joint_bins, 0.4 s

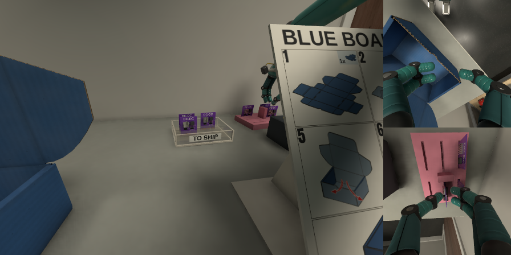R joints 74 112 -100 68 123 -60 -1, 289 -753 947, 12 -8 -99, 82 -56 14, 14, tips 0 -17 146, 12 14 147, -12 15 147. L joints 97 60 -75 113 99 -87 -15, 411 138 997, 0 0 -100, -2 100 0, 40, tips 0 29 130, 12 -28 130, -12 -28 130. Torso joints 478. Base. Head -51 22. Camera 166 -73 1070, 58 -73 -37, -78 -62 0

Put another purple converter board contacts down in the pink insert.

135 133 154 182 88 114 199 28 128 128 128 128 128 128 128 128 128 128 128 128 128 128 128 128 81 128 128 128 128 128 128 128 128 128 128 128 128 128 128 128
